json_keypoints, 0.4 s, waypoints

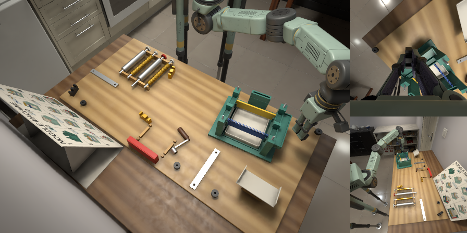R 787 325 152, 1 0 -100, 44 -90 0, 14. Base. Camera 1196 -11 795, -54 -9 -83, -12 99 -3
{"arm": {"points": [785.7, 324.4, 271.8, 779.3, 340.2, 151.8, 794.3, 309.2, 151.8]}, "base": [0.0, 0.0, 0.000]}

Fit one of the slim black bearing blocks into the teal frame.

{"arm": {"points": [783.6, 262.3, 315.3, 785.6, 272.1, 195.3, 781.1, 252.6, 195.3]}, "base": [0.5, -0.1, -0.001]}
